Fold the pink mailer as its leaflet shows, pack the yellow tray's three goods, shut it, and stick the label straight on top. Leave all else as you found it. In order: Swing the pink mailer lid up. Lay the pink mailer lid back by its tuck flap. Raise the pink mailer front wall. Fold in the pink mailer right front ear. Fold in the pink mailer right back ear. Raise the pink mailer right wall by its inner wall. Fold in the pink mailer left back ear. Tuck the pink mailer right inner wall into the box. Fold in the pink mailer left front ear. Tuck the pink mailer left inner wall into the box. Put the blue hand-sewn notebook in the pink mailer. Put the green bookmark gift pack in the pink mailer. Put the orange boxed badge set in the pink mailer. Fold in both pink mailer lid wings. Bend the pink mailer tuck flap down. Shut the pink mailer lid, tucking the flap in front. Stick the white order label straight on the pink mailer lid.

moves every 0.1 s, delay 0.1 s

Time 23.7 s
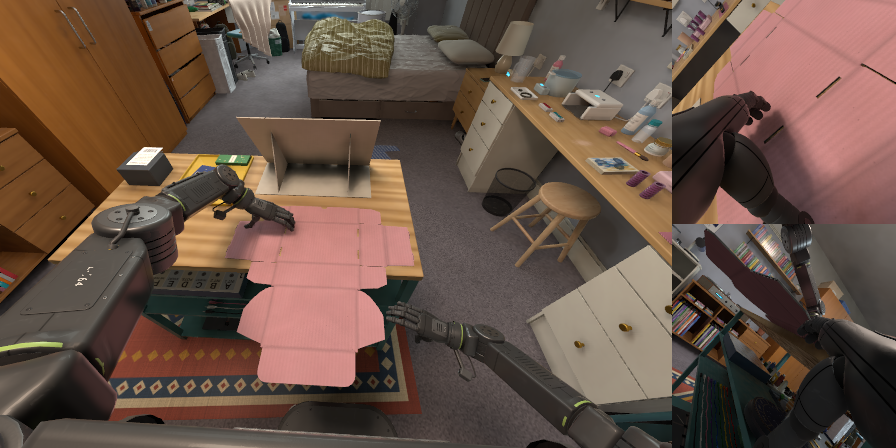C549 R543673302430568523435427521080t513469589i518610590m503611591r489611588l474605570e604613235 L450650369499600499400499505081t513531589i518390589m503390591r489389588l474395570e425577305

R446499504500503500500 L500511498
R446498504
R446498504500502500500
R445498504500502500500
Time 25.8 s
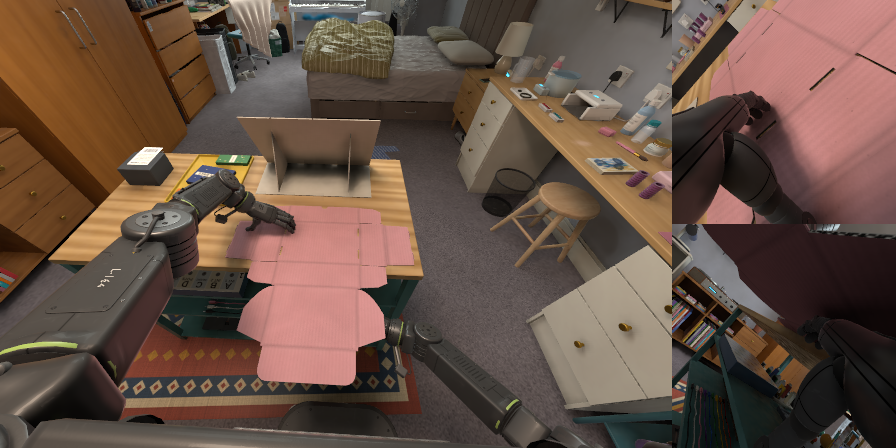C549 R509673306432568526436427524080t513469589i518610590m504611591r489611588l474605570e587624236 L450652370501600500400501505081t513532589i518390589m503389590r489389588l474395570e433581306

Re496502497
Re488505491 Lm500504503
Re479509485
Re472511482 Lm500505504
R499495499499502499500e475509479 L500504498
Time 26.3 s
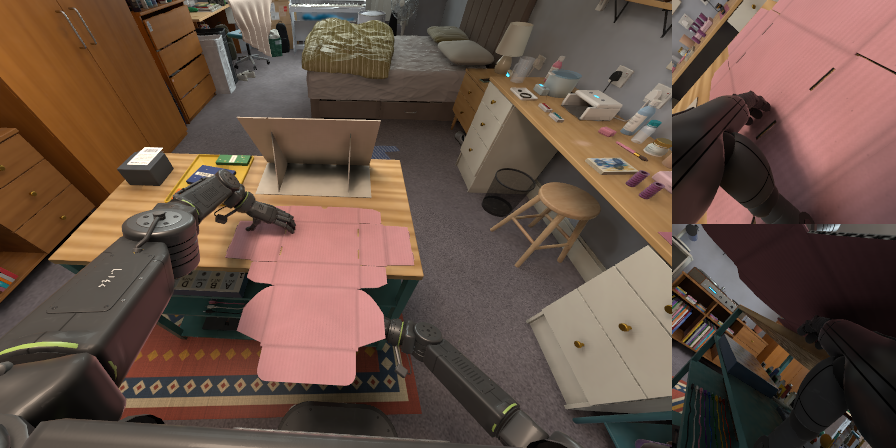C549 R509673306431568526436426524080t513469589i518610590m503611591r489611588l474605570e584625234 L450653370501600500400501505081t512531589i518390589m503389590r489389588l474395570e433581306

R495482498498506497500e489503475 L500507498e514505501
R492469497497511495500m501500500 L501509498e522507500
R489460498497516493500 L501509497500500503500m500506504e521507501
R487460499496518492500 Le515506500
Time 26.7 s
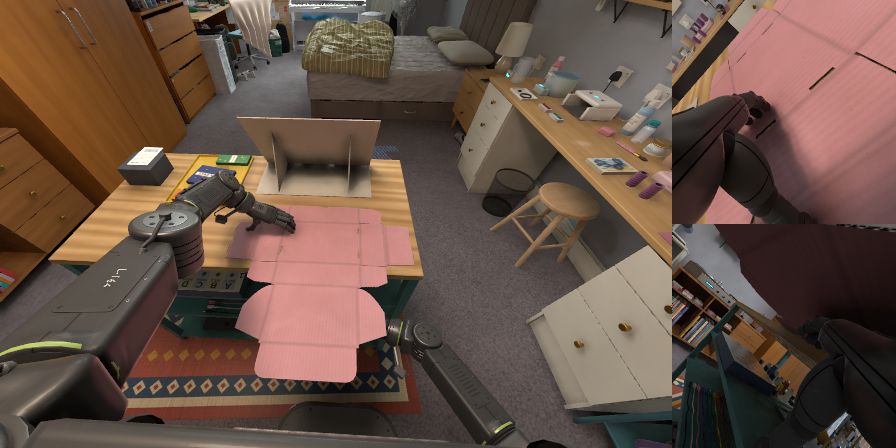C549 R508669305435570528436429528080t513469589i518610590m503611591r489611588l474605570e579627226 L450653370502600501400501505081t512531588i518390589m504388590r489389588l474395570e436582307

R487464502497518494500 Lt499499501
R487469503497516495500e518493504 L501508498m500507505
R485470506498515497500m499501499l500501498e495502495 Le503503500
R482471511497516495500e454514476 Lt500499502m500507506
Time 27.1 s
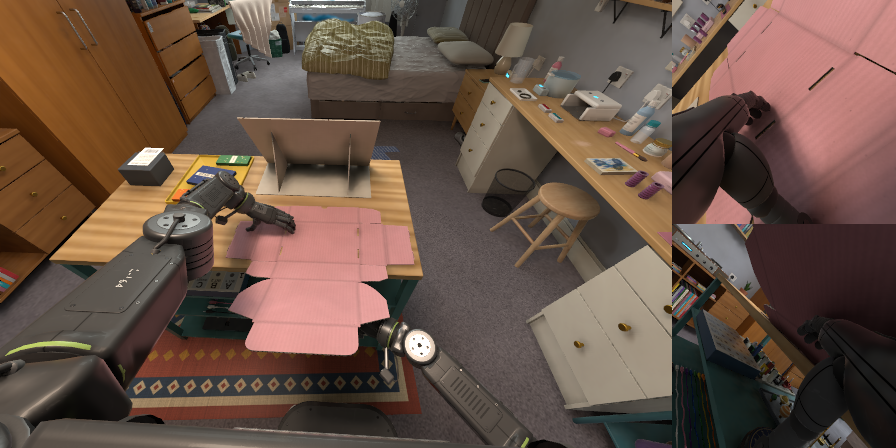C549 R505659306448577536436437544080t513469589i518610590m504610591r489611588l474603572e587623224 L450653370502600501400502504081t511531588i518390589m503388589r489389588l474395570e439583307

R482474516494517492500 Lm500507506
R485481520489518488500e411517474 Lt500499502i500500501
R489486522486517486500l499505494e417511490 Lt501499501m501508506
R490489522484515485500l499505493e430507508 Lt501499501m501508506
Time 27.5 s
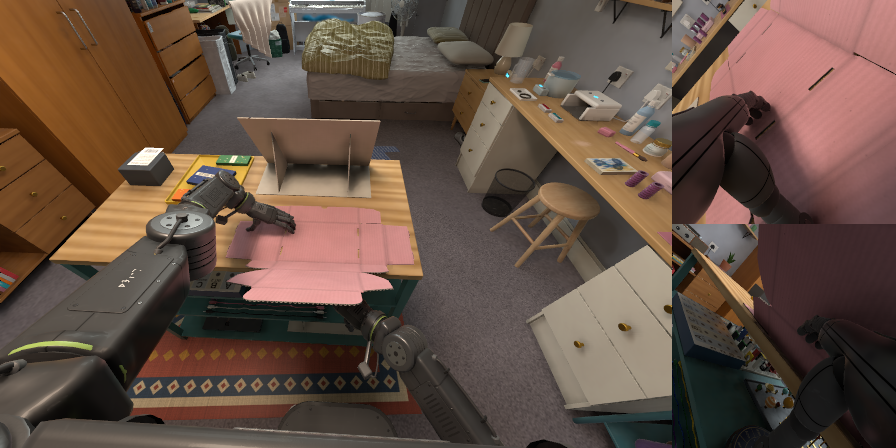C549 R499650310459582539441443557080t513469589i518610590m503611591r489611588l475601574e569628217 L450653370501600501400501504081t512531589i518390589m503388590r489389588l474395570e440583307

R489491521483514485500e442504521 Li500501500
R488492520482512486500l499504494e453503530 Lt501499501
R488492519481512486500l499504494e462501538 Lm502509507e497502499
R488491519480510487500e469499547
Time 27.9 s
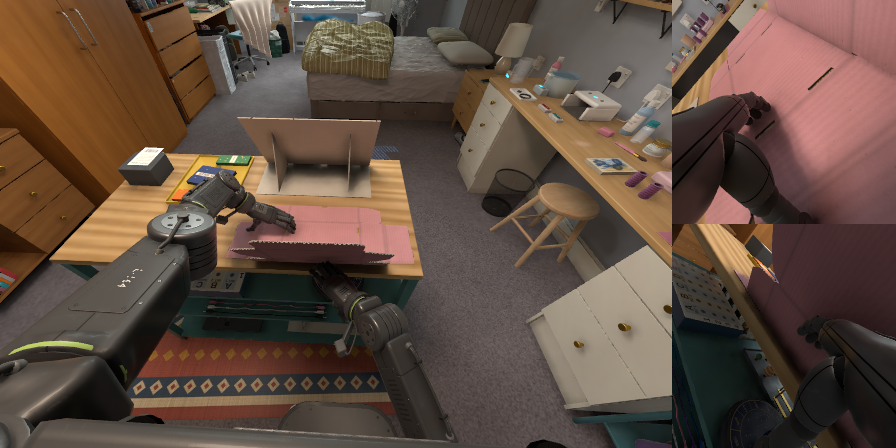C549 R496647316478593529444464575080t513469589i518610590m503611590r489611588l475604571e549630221 L450653370501600501400501504081t512531589i518390590m502388590r489389588l474395570e440583307

R490490522480509487500l499504494e477497556
R493489529482505488500l498505493e489495568
R497493535485499490500e500492571 Lm502510506e498501499
R503499541489491492500l500502496e517489571
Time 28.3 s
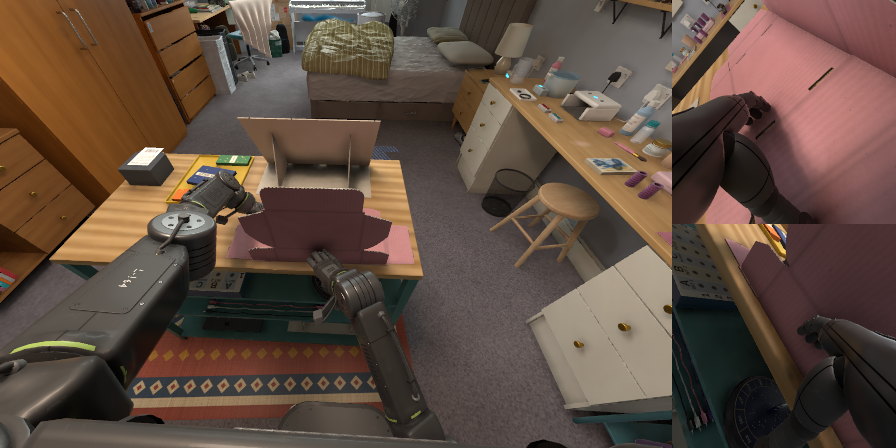C549 R493644322493599511450487586080t513469589i518610590m503611590r489611588l473607568e541630237 L450653370502600501400502504081t512531589i518390590m503388590r489389588l474395570e440583307

R507504540493487495500e527487563
R508506529r499504497l501498503e524490544 Lt501499502
R506504516497494499500r498505496 Lm503511507
Rr496505496
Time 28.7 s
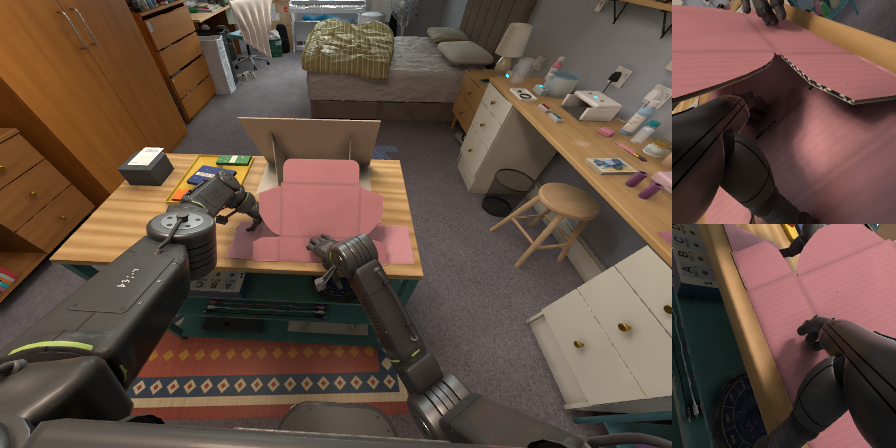C549 R494644334500600502442498581080t513469589i518610590m503611590r492608590l473608565e547626257 L450653370502600501400502504081t513531589i518390590m503388590r489389588l474395570e440583307

R502503503r496508495l501498503
Rr495508495
Rr495509495 Lt501499501
R500499492499502500500r494509495e505501498 Lm503512507
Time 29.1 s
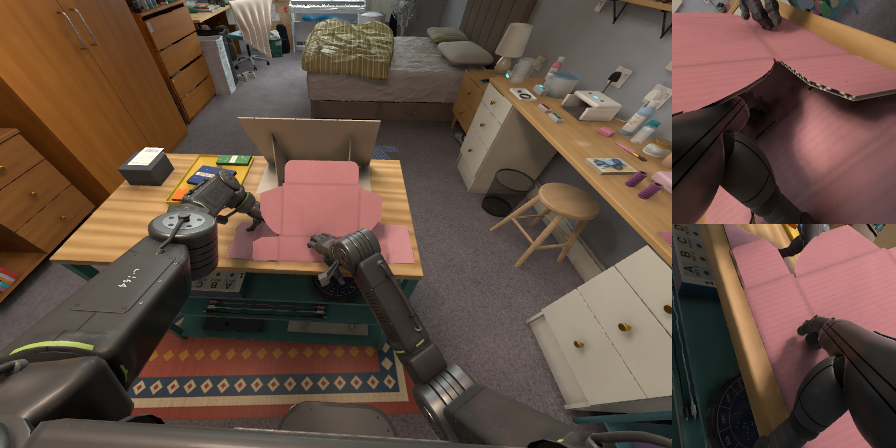C549 R495643335499600502440498580080t513469589i518610590m504611590r494607589l474606569e549626259 L450653370501600501400501504081t513531589i518390590m503388590r489389588l474395570e440583308

R497493479500505500500r494509495e517502496
R496494466502505502500r493506496e531504490
R496501457506503505500r495502498e542506481 Lt500499501
R498514456510501508500r496500500e548506470 Le496502499
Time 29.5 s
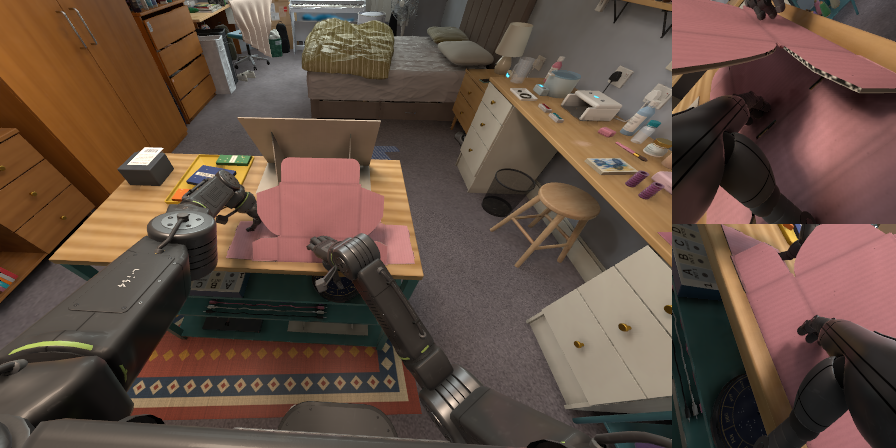C549 R494641330499600504443496582080t513469589i518610590m503611590r488616584l474605569e553626257 L450653370502600501400502504081t514531589i518390590m504388590r489389588l474395570e440583307

R498525460514500511500r498499501e541508454 Lm502513507
R508523464512498510500r500497502e537505451 L500503498e472493498
R522514468507496506500r503496503 L500494498
R536504471503494502500r504496503 L499484497
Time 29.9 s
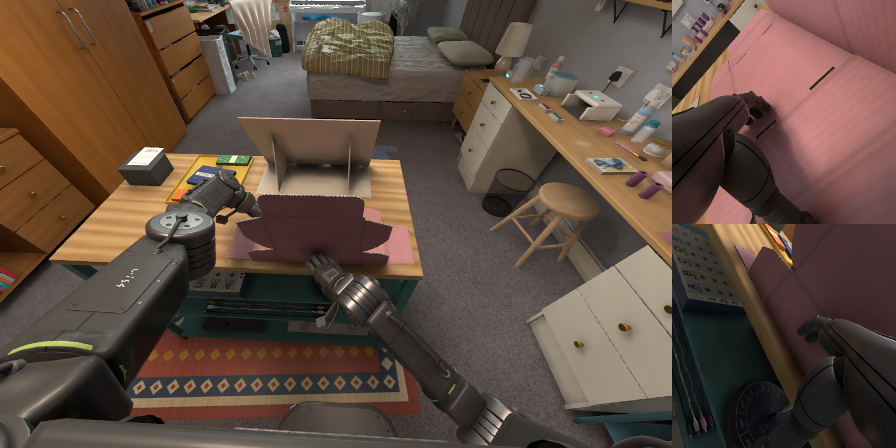C549 R493646318489598518446479581080t512469589i518610590m503611590r485616585l474605569e566629245 L450653370502600501400502504081t514531589i518390590m504389590r489389588l474395570e438582307

R548498472500493500500r503497502 L499470496502503504500t499499501
R558494472499493500500r502498501 L500457494505506506500t499500500
R565492475498493499500 L502447491508510508500t499501499m499493496
R569490482498493498500 L502442489510512509500m498489494
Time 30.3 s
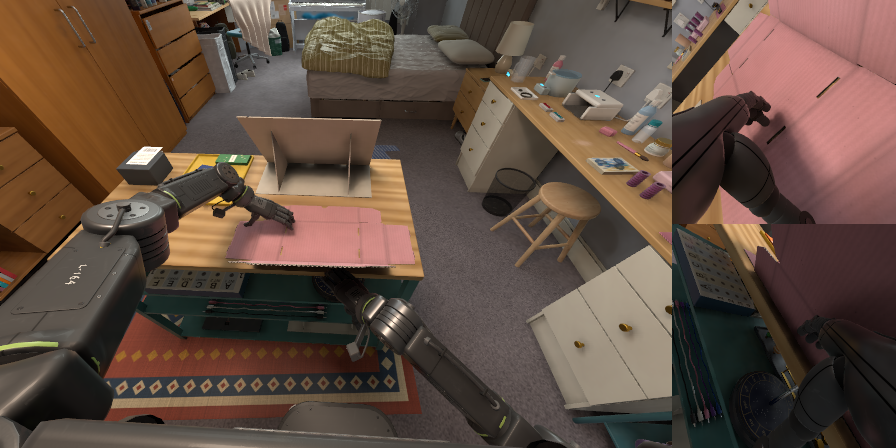C549 R507646308485597520441475577080t513469589i518610590m503611590r489611587l474605569e584625234 L450645369497600502400497507081t513531590i518390590m506401597r489389588l474395570e422573304

R571489490497493497500 L502440489511513509500e468456490
R572488495496494497500 L502440490512514510500e475457491
R573488497496494497500 L502440490512514510500e480457489
R573488497496494496500 L501442490511514510500e484461489
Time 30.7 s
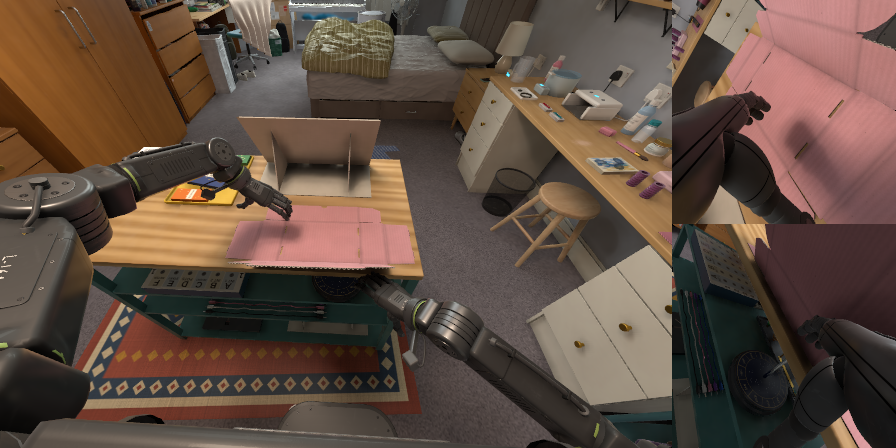C549 R529642304486598517435478573080t513469589i518610590m503611590r490611588l474605569e607610231 L450627367488598515403485520081t512531589i518390590m504390591r489389588l474395570e409559301

R573487497496495496500 L500457491508510507500
R571486499496495497500 L500475494
R569483505497497497500
R567479513497499497500 L499497499500501501500
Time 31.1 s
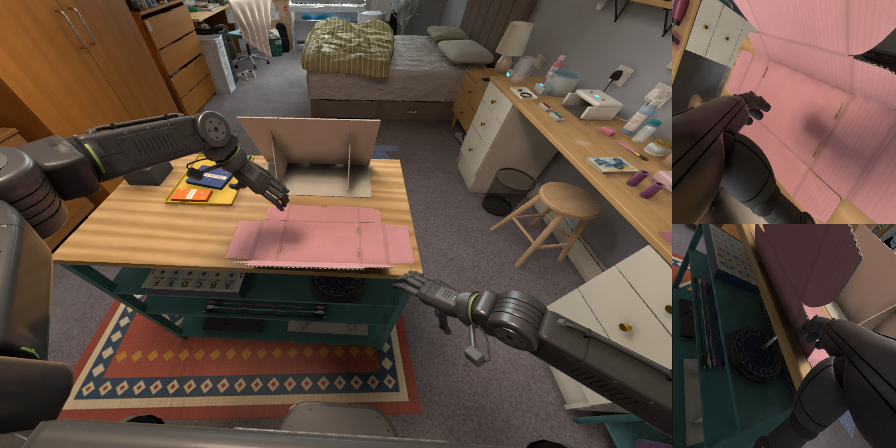C549 R552639303488599512429483569080t513469589i518610590m503611590r490611588l474605569e625583231 L450612365482594527408474529081t512531589i518390590m504390591r489389588l474395570e404549298

R564475521497501497500
R559472526497503497500
R542477521
R523486512
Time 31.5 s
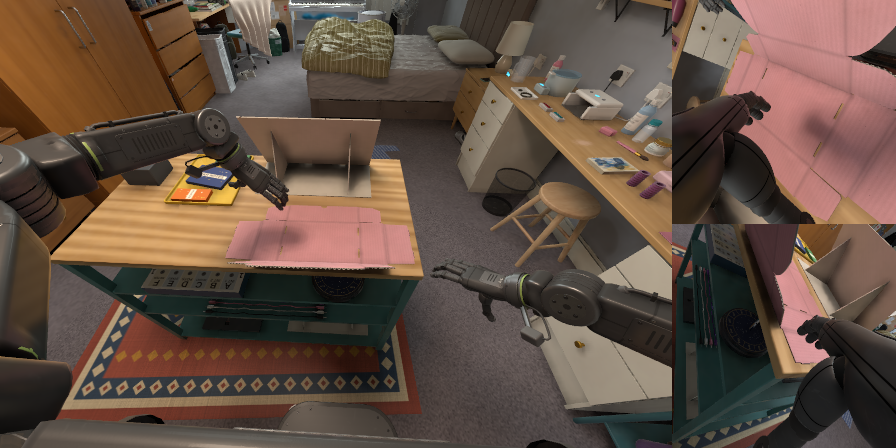C549 R573632308491599508429488569080t513469589i518610590m503611590r490611588l474605569e631560233 L450611365481594527408473530081t512531589i518390590m504390591r489389588l474395570e404548298

R509494503
hold
hold
hold
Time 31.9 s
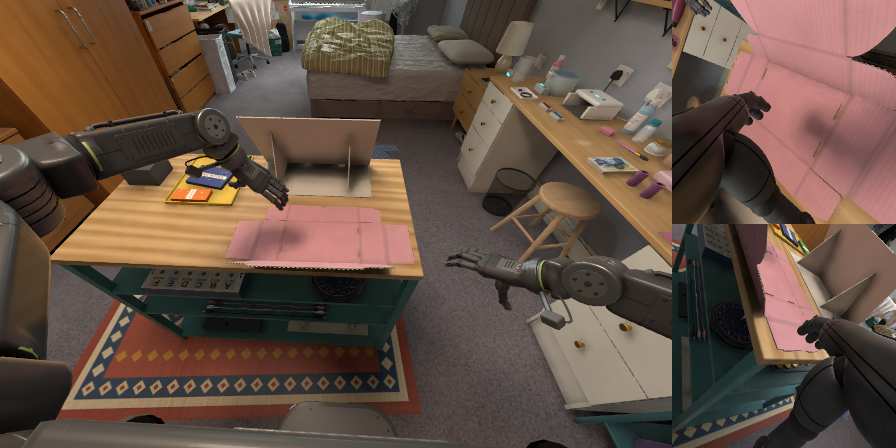C549 R579628312492599508430489570080t513469589i518610590m503611590r490611588l474605569e631556233 L450611365481594527408473530081t512531589i518390590m504390591r489389588l474395570e404548298

L508487491500507502500t500495504i500505504m500505504r500505504l502504505
L515475483500514504500t500490508i500510508m500510508r500511508l502509510
L522465477500519506500t500489509i500511509m500512509r500512509l502510510
L523462474500521507500t500492506i500511508m500512508r500512508l501511509e508478503
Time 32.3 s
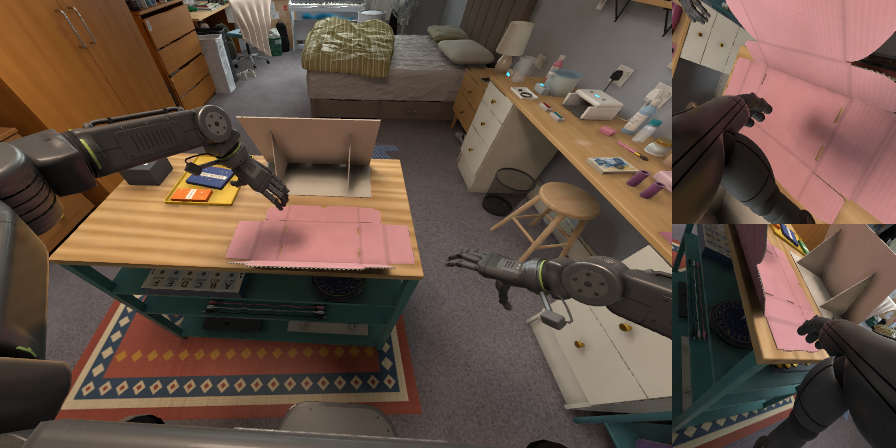C549 R579628312492599507430489570080t513469589i518610590m503611590r490611588l474605569e631556233 L452608363481594528411472535081t512528592i518394593m504394595r489393591l475398574e405547298

L524461473499522507500t500495503i500513507m500512507r500511507l501511508e511470502
L524460473499523507500t500496502i500513507m500512505r500512505l500510507e515464502
L524460473499523507500t500495503i500512505m500512503r500511503l500509506e518458500
L524460473499523507500t500494504i500510502m500511501r500511501l500507504e522456499
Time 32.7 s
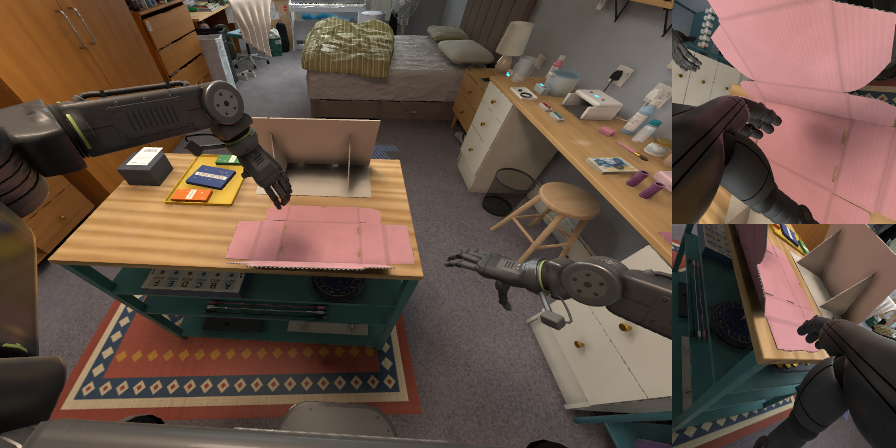C549 R579629312492599507430489570080t513469589i518610590m503611590r490611588l474605569e631557233 L460596355482593533424465555081t512519599i518409603m504409604r489408601l476412585e407538298

L523461473499522507500t500492504i500509501m500512500r500511501l501507503e524455497
L523463471498522507500t500491504i500511500m500512500r500513500l501510503e525456495
L523468465497522506500t500488502i500511500m500512500r500513500l500510502e522460492
L523476458496522505500t500489501i500510500m500511500r500512500l500509501e517469492
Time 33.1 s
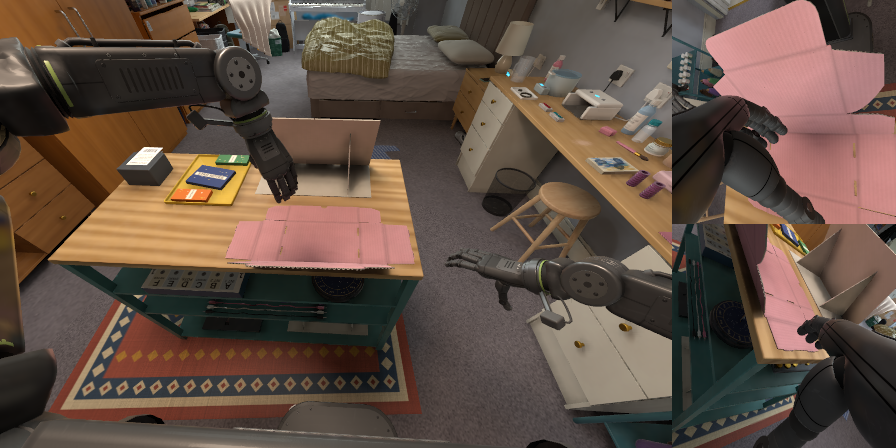C549 R579629312492599507430489570080t513469589i518610590m503611590r490611588l474605569e631557233 L468583347483591537443460572074t512510603i518422606m504424605r489423602l477422590e413524297

L522487450495522503500t500489500i500505500m500505500r500505500l500507500e509481493
L521496443493522502500t500488500i500504500m500504500r500504500l500504500e506484493
L519502439492521500500t500488500i500504500e506485493
L519505436491521500500t500496500m500502499e506487494
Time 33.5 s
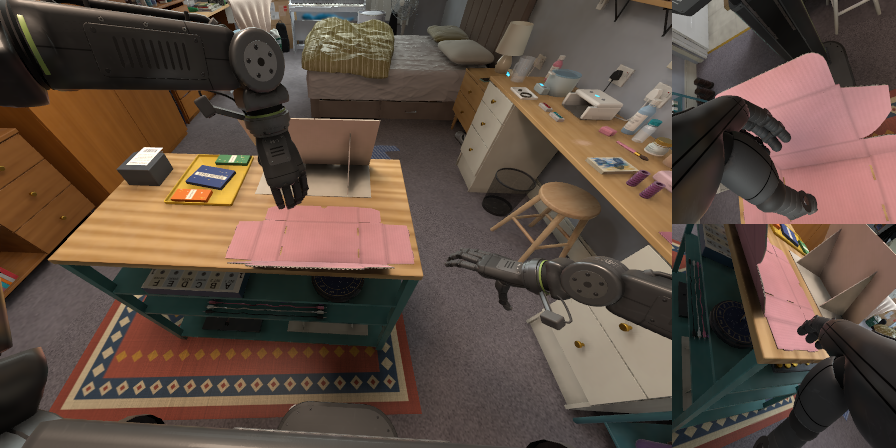C549 R579629312492599507430489570080t513469589i518610590m503611590r490611588l474605569e631557233 L476578332488592536465462586051t512496604i517432606m504433605r490433602l477432591e417515294

L519506435491520500500t501483498i500512498m500506499e507491498
L520507435491520500500t500497500i500500499m499500500e509495501
L519507436491520500500t501489499i500504499m500502500e512497504
L518507439491520499500t500504501i500494501m500497501e514498505
